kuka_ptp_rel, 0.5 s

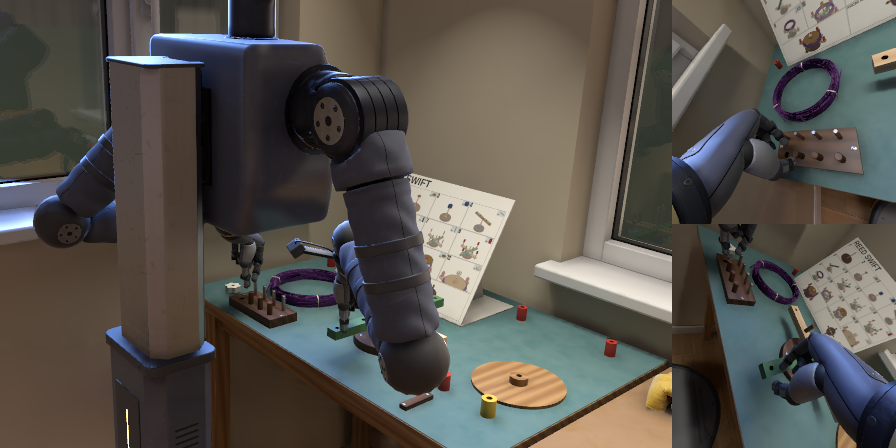R joints 1 24 -60 128 -1 -72 22, 277 16 84, 0 0 -100, 72 70 0, 9, tips 15 30 125, 16 64 126, 6 43 75, -10 40 66, -21 39 59. L joints -45 14 7 138 -9 -63 41, 265 319 79, 0 0 -100, -86 -51 0, 10, tips 15 -29 125, 15 -64 125, 6 -44 74, -10 -40 66, -21 -39 59. Torso joints 778. Base. Camera -588 -953 658, 63 73 -28, 76 -64 4

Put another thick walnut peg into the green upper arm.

R: PTP_REL {A1 0.05, A2 -0.03, A3 0.02, A4 -0.07, A5 0.07, A6 0.01, A7 -0.02}
R: GRIP(8.8)
L: PTP_REL {A1 0.13, A2 -0.26, A3 -0.26, A4 -1.01, A5 -0.40, A6 0.89, A7 0.11}
L: GRIP(10.4)
